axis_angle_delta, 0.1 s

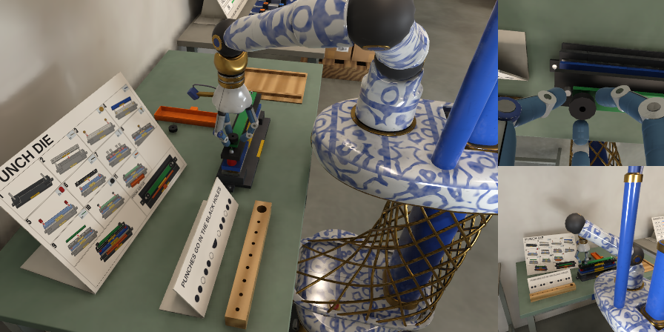R 422 119 959, 0 0 -100, -42 -91 0, 35, tips 0 -26 147, 22 13 146, -22 12 146. Base. Camera 234 854 1530, 15 -73 -66, -98 -20 0

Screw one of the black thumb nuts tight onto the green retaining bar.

position: -0.1 0.0 0.2; rotation: -0.02 0.01 1.00 28.0; gripper: 3.6; thumb: 0.0 0.0 0.0; index: 0.0 0.0 0.1; middle: -0.1 0.1 0.1
base: 0.0 0.0 0.0
